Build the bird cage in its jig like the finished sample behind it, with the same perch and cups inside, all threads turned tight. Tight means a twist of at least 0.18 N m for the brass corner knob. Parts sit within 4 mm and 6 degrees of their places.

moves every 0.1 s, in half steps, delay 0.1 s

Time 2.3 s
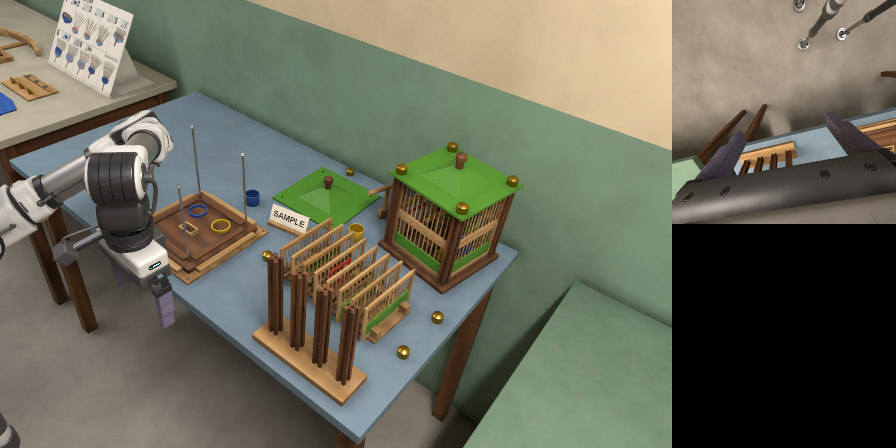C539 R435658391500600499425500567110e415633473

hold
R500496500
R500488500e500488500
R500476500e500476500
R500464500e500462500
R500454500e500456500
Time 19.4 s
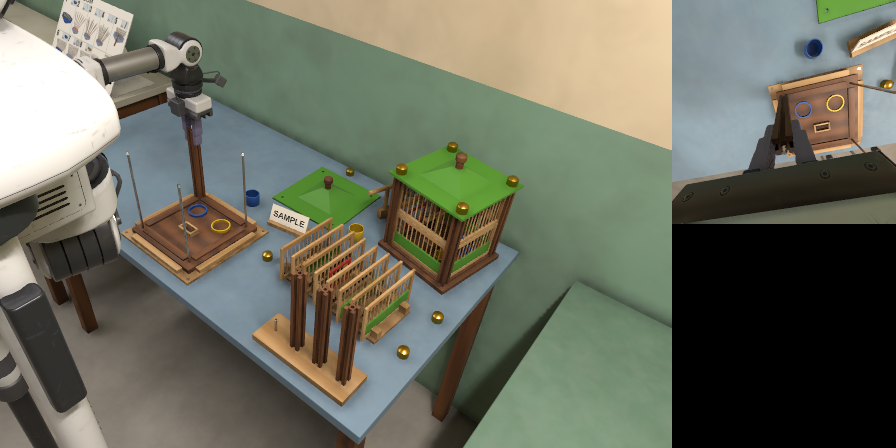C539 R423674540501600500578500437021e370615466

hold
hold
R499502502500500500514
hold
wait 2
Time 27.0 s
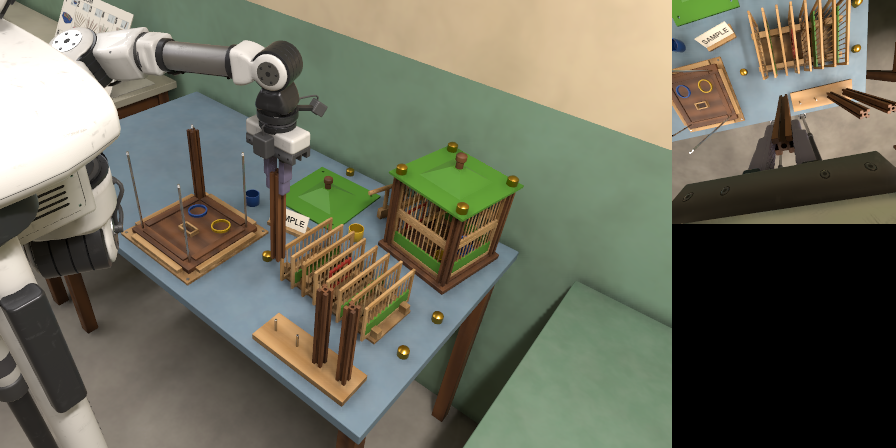C539 R481639455501600498578499437021e393596473

R460444596e461498485
R462444597e468488484
R462446597e469464475
R460446596e475458476
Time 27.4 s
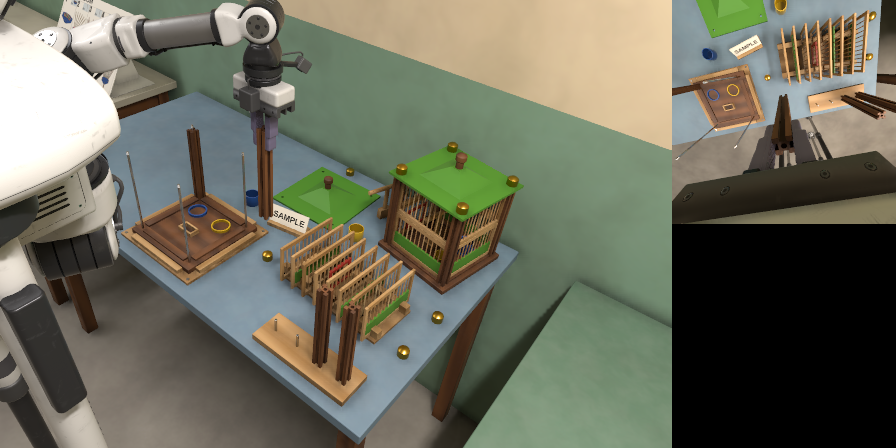C539 R473628474501600499578499437021e385594469

R460444596
R460444596
R461444599
R460446596
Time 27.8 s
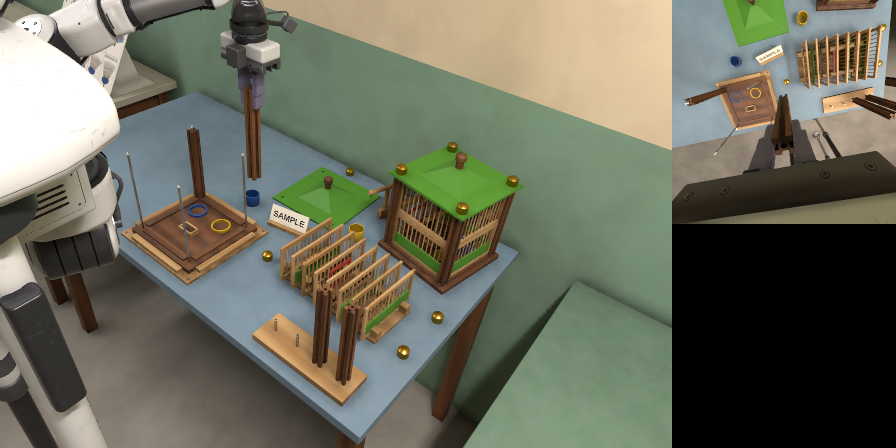C539 R465617493501600499578499437021e384589467

R463454589
R468466580
R478490558
R486508537
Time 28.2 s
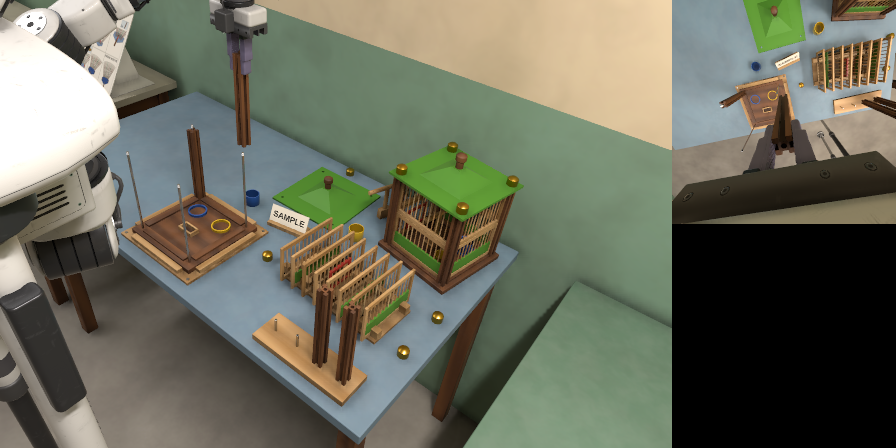C539 R458610509501600499578499437021e386587467

R494514517
hold
hold
hold
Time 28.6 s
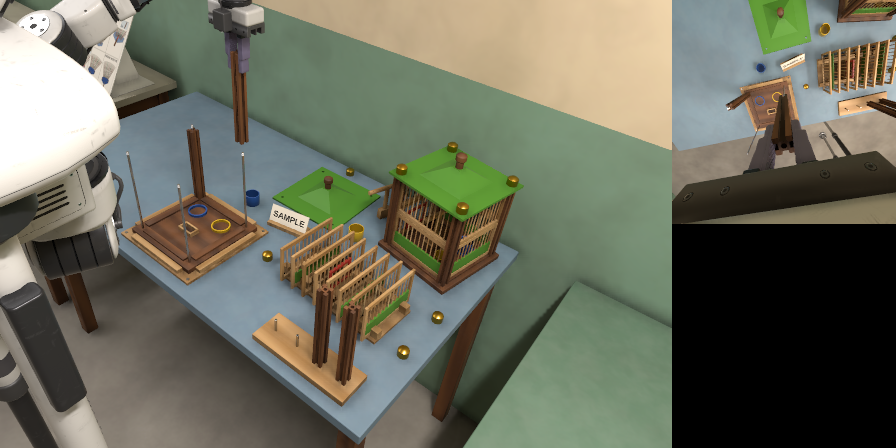C539 R457612511501600499578499437021e386588467

R500516500
R500530500
R500534500
R502526501500502500500
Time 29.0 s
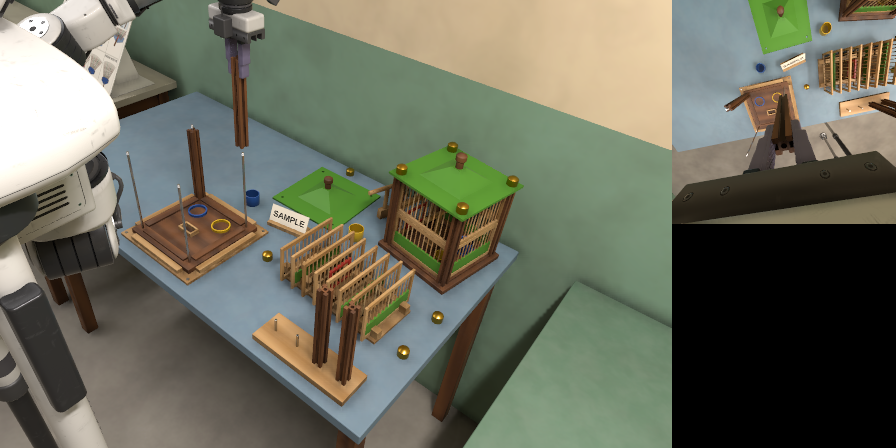C539 R457616511501600500578499437021e385590468

R500520500
R500514500
R500512500
R500510500e497494497
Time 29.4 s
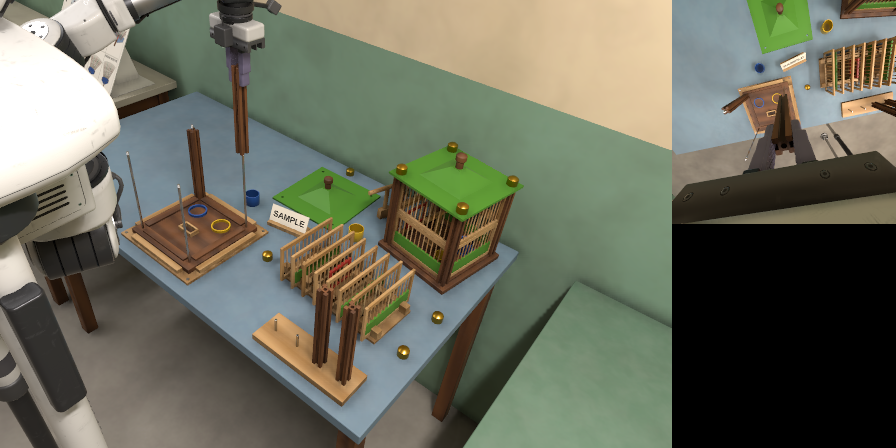C539 R457620511500600500577499436021e384592468

hold
hold
hold
hold
R500524500
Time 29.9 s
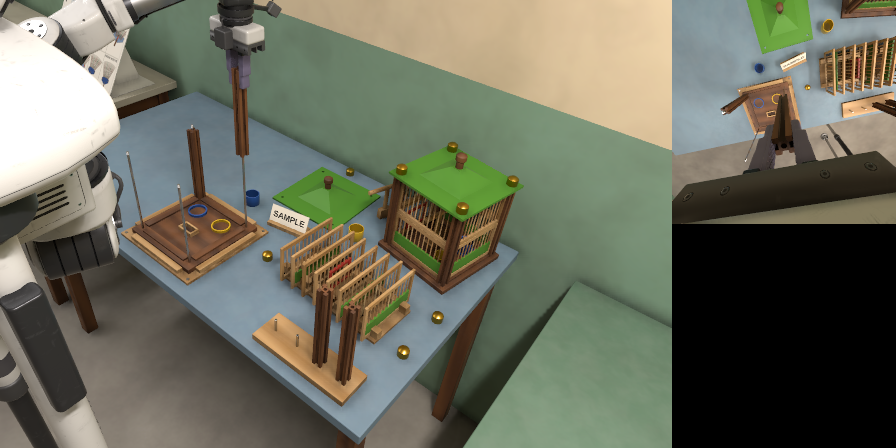C539 R457621511500600500577499436021e384591467

R501550498
R500574500
R500582500
R500588500
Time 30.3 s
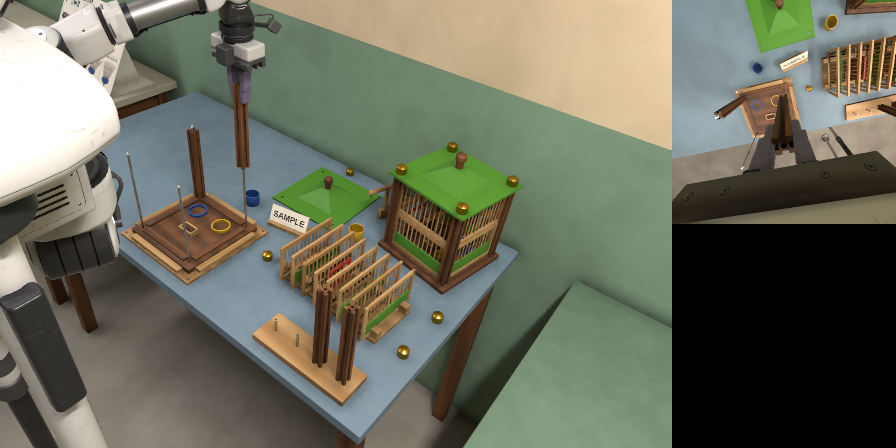C539 R457633511500600500577499436021e381597468

R502590501
R502590501501498498500
R500590500
R500586500
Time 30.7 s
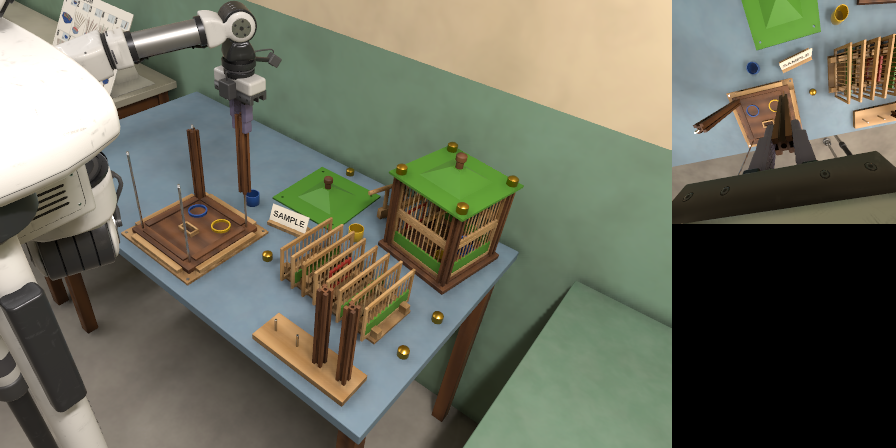C539 R458651511501600500578499437021e378606469

R500584500
R502578501
R500568500
R500556500
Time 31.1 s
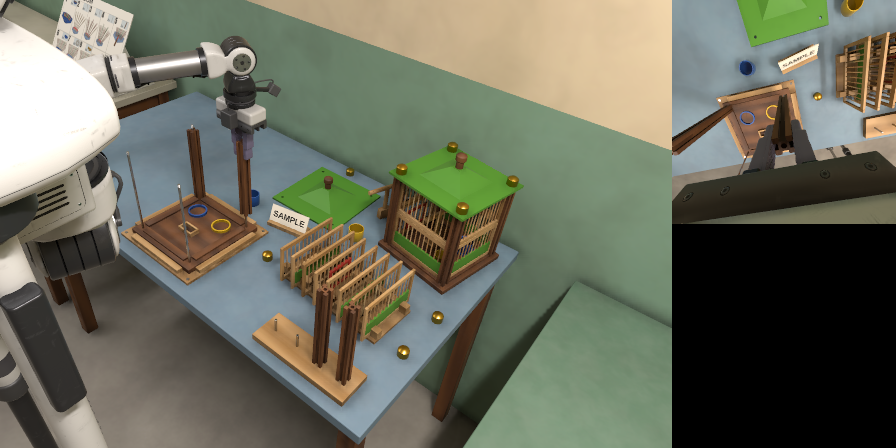C539 R458667511501600500578499437021e377613470

R500544500
R500532500
R500520500
R500510500
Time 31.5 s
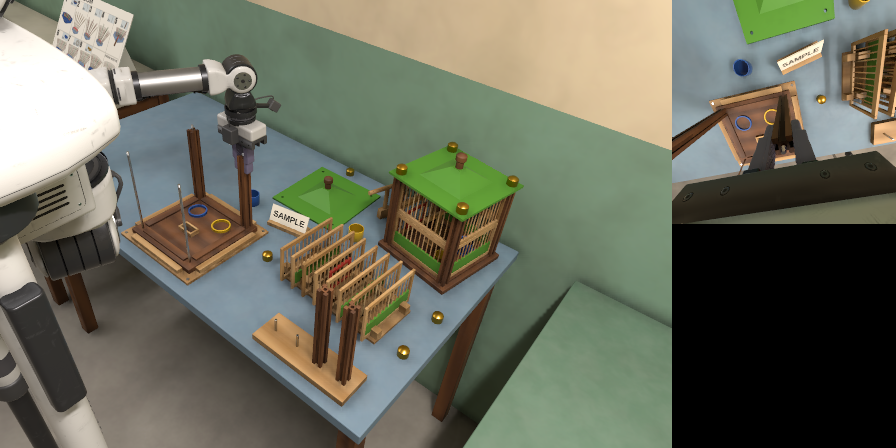C539 R458674511501600500578499437021e376617470

R500504500
hold
hold
R500502500500500500514
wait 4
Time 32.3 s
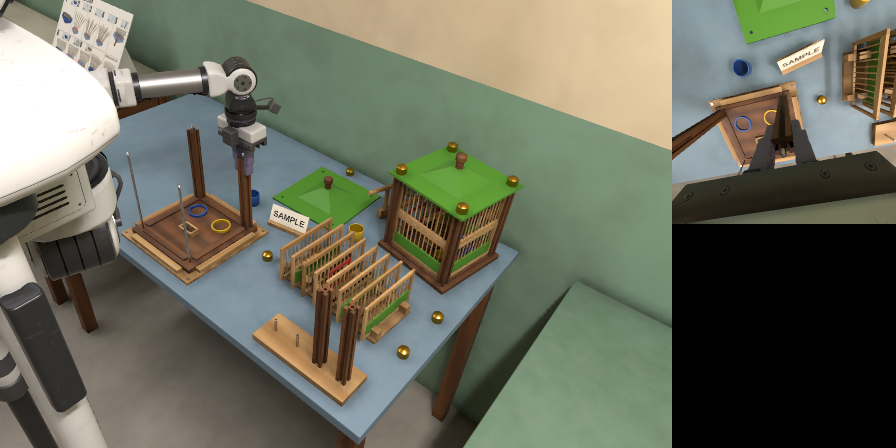C539 R458675511501600500578499437034e376617470

hold
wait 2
R500474500
R501446498
R502414494
